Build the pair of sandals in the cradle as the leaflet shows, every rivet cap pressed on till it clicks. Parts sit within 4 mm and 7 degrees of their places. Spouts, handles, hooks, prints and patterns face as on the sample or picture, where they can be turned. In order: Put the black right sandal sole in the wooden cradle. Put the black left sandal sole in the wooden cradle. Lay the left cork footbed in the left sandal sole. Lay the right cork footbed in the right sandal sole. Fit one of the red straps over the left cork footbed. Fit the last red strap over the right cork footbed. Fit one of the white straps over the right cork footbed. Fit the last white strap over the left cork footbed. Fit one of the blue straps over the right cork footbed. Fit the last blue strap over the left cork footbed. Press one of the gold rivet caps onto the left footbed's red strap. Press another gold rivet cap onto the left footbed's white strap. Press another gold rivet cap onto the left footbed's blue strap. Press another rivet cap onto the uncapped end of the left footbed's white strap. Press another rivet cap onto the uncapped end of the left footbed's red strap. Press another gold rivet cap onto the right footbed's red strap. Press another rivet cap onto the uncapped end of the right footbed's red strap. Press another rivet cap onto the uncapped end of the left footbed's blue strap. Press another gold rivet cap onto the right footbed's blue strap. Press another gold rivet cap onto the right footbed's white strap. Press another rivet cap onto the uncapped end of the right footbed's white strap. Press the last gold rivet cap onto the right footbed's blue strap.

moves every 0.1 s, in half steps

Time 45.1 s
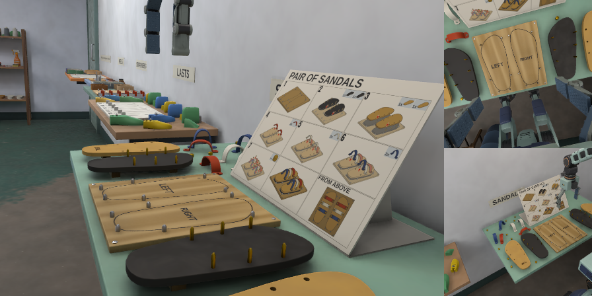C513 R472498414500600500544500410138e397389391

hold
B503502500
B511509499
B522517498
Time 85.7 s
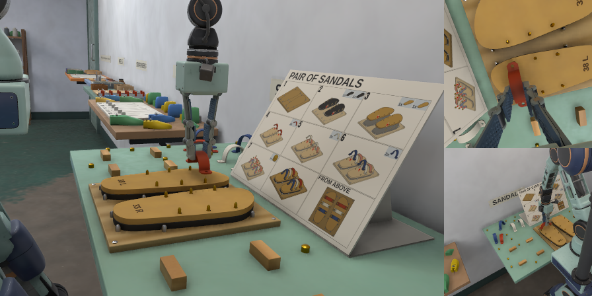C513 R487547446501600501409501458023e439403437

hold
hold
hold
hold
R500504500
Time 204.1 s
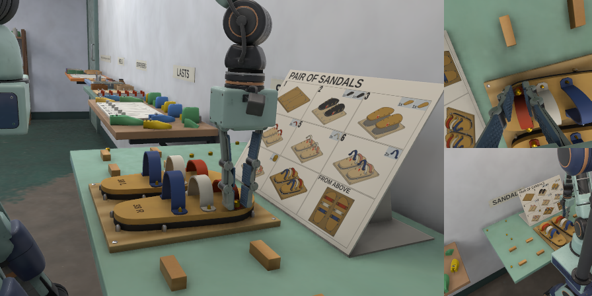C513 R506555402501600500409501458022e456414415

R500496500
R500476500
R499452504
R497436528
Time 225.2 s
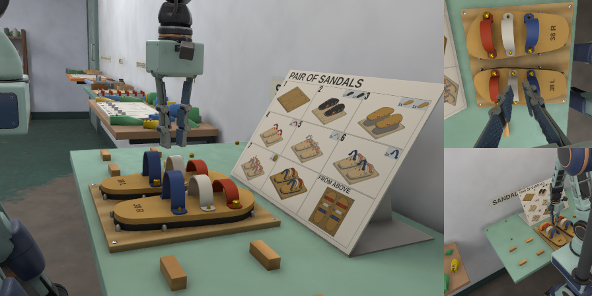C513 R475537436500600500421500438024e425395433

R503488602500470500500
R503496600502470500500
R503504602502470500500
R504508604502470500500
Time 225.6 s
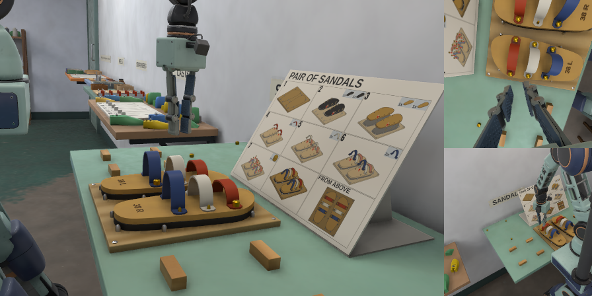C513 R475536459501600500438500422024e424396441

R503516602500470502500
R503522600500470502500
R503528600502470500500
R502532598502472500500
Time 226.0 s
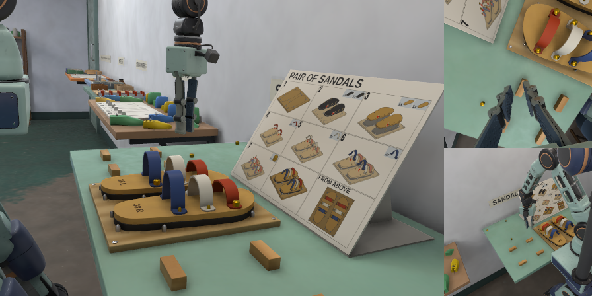C513 R476540481500600499457499410024e428403452

R503538596502472500500
R504542592502472500500
R503546592502472500500
R503546588502474500500
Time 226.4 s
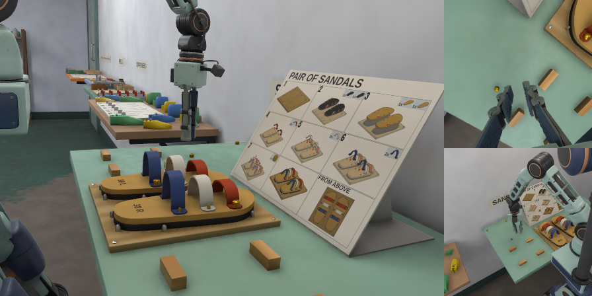C513 R476549502499600499478499403024e433413465

R503540576502478500500
R502532559503482497500
R500518533
R500504510502498500500
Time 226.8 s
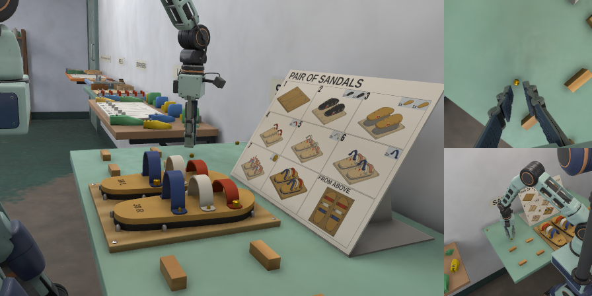C513 R476557515500600500490500400024e436422472

hold
hold
R502510500
R502522500
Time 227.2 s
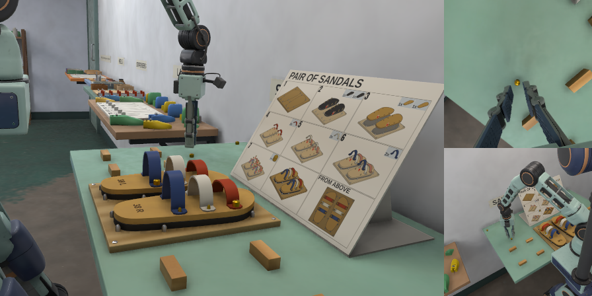C513 R477557515500600500491500400024e436422472

R502528500
R500526500
R500522500
R500518500
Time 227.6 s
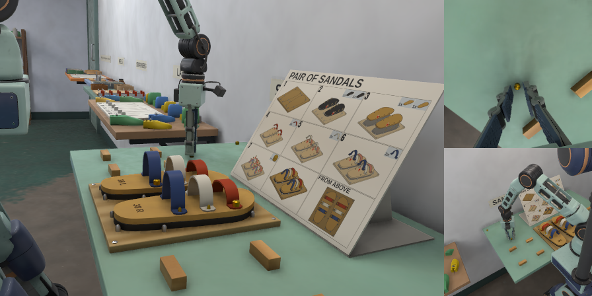C513 R477563515500600500490500400024e438426474

hold
hold
R500500498500500500476
hold
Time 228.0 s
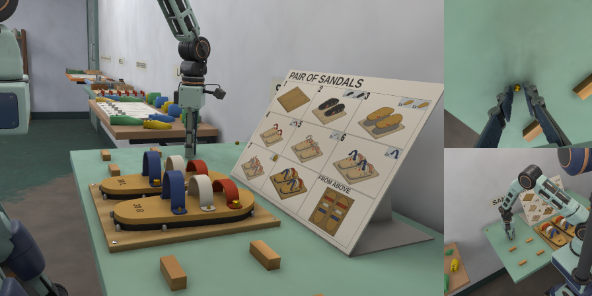C513 R477564515500600501490501400024e438426475

hold
hold
hold
hold
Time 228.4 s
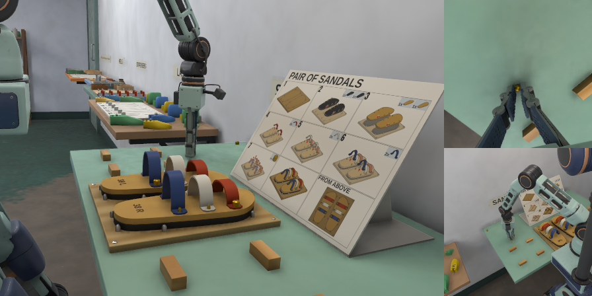C513 R477564515500600501490501400012e438426475

R499496496
R500482477500508500500
R505466453500516500500
R505454431500522500500
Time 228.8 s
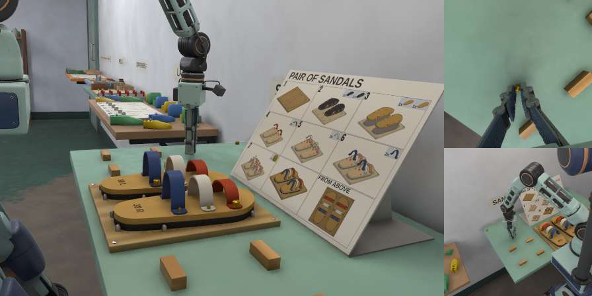C513 R477560510500600501485501401011e437422471

R506450418500526500500
R506450410498528500500
R508456407499528502500
R508462407499530502500
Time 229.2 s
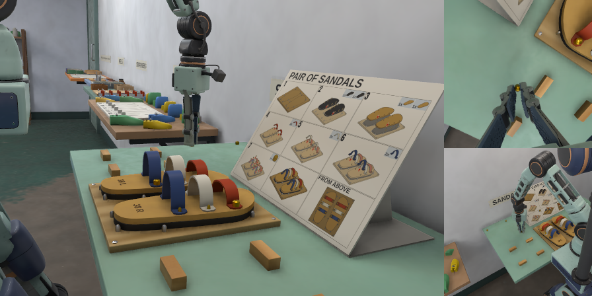C513 R479549491500600501465501406011e434410459

R509464403498530500500
R507470403498530500500
R507476403498532500500
R508480401498532500500
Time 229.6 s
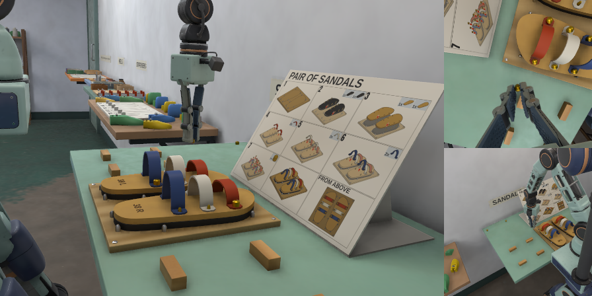C513 R481543469500600501443501418011e432402448

R510484399498530500500
R510490399500532500500
R508494401500532500500
R508500399498530500500
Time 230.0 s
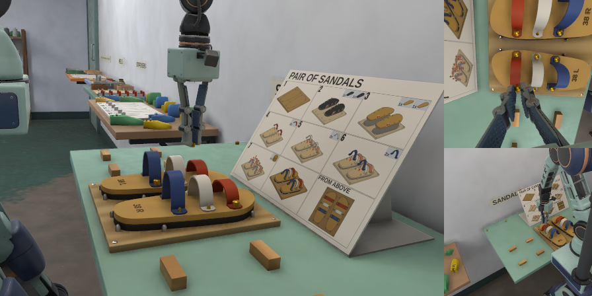C513 R483540447501600501425501434011e431399438

R508506399498532500500
R509516403498532500500
R508528409498528500500
R506544435498520500500
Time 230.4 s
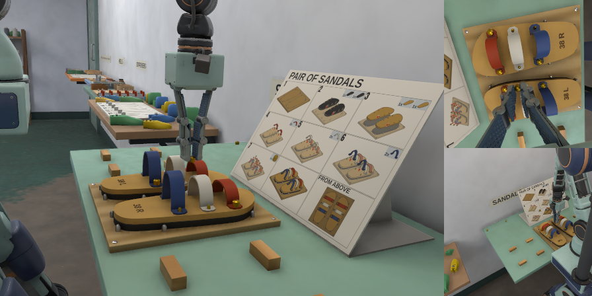C513 R484543425500600501412500453011e437400431

R503550462500512500500
R500532485
R499510496
R500500500
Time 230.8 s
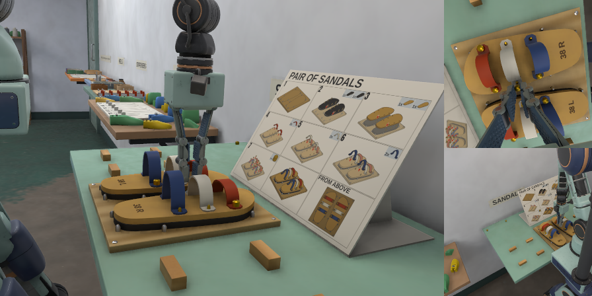C513 R485550420500600501409500458011e443404429

hold
hold
R502504500
R501508498498502499500
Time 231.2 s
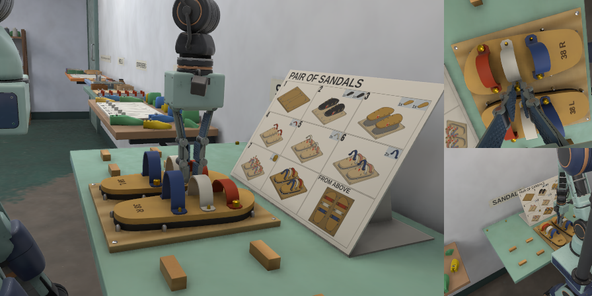C513 R485551420500600500409501458011e444404429

R501510498
R500510500500500500500
R500510500
R500510500
